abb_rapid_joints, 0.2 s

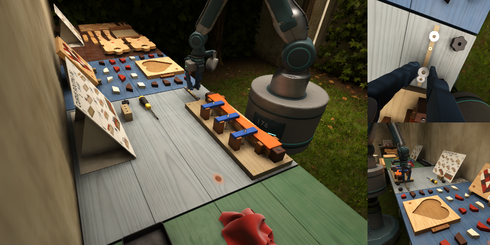R joints 69 31 125 -3 25 -134, 179 -408 55, -2 0 -100, -93 38 2, 23. Torso joints 173. Base. Camera 1054 260 597, -62 -53 -58, -66 75 3
MoveAbsJ [69.2,30.5,124.6,-3.0,25.3,-134.4], vmax, fine, tool0;
g_MoveTo 22.8;
Set_torso [172.8];
Set_base [0.0,0.0,0.0];

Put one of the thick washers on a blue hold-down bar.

MoveAbsJ [64.1,22.8,129.1,-2.7,28.7,-130.2], vmax, fine, tool0;
g_MoveTo 18.0;
Set_base [0.1,0.1,0.0];
